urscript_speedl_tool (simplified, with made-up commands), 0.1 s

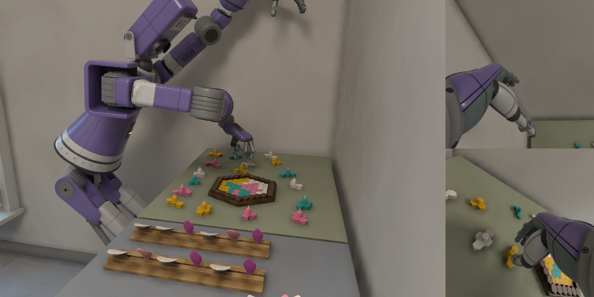R 77 390 1256, 0 100 0, 90 0 -43, 28, tips 15 26 124, 23 68 125, 6 69 125, -10 40 67. L 248 -149 1391, 20 95 -23, -97 17 -14, 96, tips 15 12 123, 21 -106 124, 4 -106 125, -13 -107 122. Base. Camera 1251, 0 27 96, 100 -1 0

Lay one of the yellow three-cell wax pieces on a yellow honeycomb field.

right: speedl(in_tool([0.008, -0.005, 0.089, 0.00, 0.00, 0.00]), a=5)
right: rq_move(176)
right: set_thumb([0.000, 0.000, 0.000])
right: set_index([0.000, 0.000, 0.000])
right: set_middle([0.000, 0.000, 0.000])
right: set_ring([0.000, 0.000, 0.000])
left: speedl(in_tool([0.000, 0.000, 0.000, 0.00, 0.00, 0.00]), a=5)
left: rq_move(0)
left: set_thumb([0.000, 0.000, 0.000])
left: set_index([0.000, 0.000, 0.000])
left: set_middle([0.000, 0.000, 0.000])
left: set_ring([0.000, 0.000, 0.000])
set_base([0.000, 0.000, 0.00])
